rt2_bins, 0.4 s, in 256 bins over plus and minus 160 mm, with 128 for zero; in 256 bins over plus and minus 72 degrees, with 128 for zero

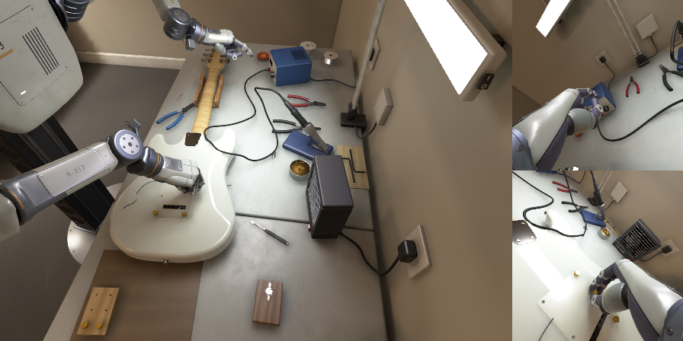R 488 -50 83, 0 0 -100, 85 53 0, 2, tips 14 37 124, 24 54 125, 6 55 126, -10 43 56, -22 42 51. L 429 464 139, 32 20 -93, -79 -48 -37, 0, tips 33 -78 94, 29 -110 121, 5 -40 64, -10 -37 59, -22 -37 54. Base. Camera 791 -405 716, -19 58 -79, 95 31 0

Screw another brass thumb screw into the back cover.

0 128 128 127 128 128 48 255 128 128 128 128 128 128 128 128 128 128 128 128 128 128 128 128 128 128 128 128 128 255 128 128 128 128 128 128 128 128 128 128 128 128 128 128 128 128 128 128
